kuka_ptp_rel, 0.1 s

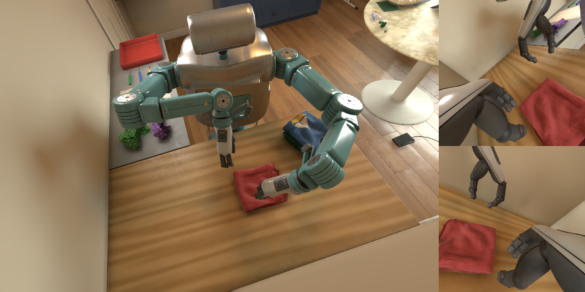R joints 126 14 -93 120 75 -93 122, 462 6 142, -2 15 -99, 97 -24 -5, 38, tips 15 20 124, 21 74 125, 4 74 126. L joints 105 30 -73 68 111 -84 -41, 604 132 144, -13 2 -99, -14 99 4, 38, tips 15 -20 125, 21 -73 125, 4 -73 125. Torso joints 152. Base. Camera 854 36 818, -55 -9 -83, 1 99 -12

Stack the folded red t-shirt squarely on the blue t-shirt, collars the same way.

R: PTP_REL {A1 -0.33, A2 -0.99, A3 -0.24, A4 -0.88, A5 0.29, A6 -1.41, A7 3.51}
R: GRIP(38.6)
L: PTP_REL {A1 -0.21, A2 -0.94, A3 -0.10, A4 -0.30, A5 -0.34, A6 0.26, A7 0.12}
